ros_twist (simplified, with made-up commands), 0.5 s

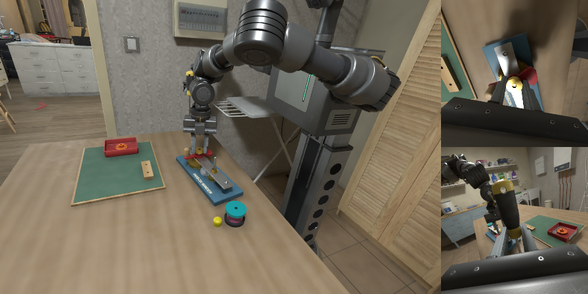R 478 -233 216, 45 89 -5, 89 -45 0, 26. L 497 36 83, 0 0 -100, -96 28 0, 30. Base. Camera 672 700 462, -32 -82 -47, -95 32 8

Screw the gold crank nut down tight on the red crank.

right_twist: {linear: {x: 0.000, y: 0.000, z: 0.000}, angular: {x: 0.00, y: 0.00, z: 0.00}}
right_gripper: {position: 0.000}
left_twist: {linear: {x: -0.001, y: 0.001, z: -0.001}, angular: {x: 0.00, y: 0.00, z: -2.05}}
left_gripper: {position: 0.000}
cmd_vel: {linear: {x: 0.000, y: 0.000}, angular: {z: 0.000}}
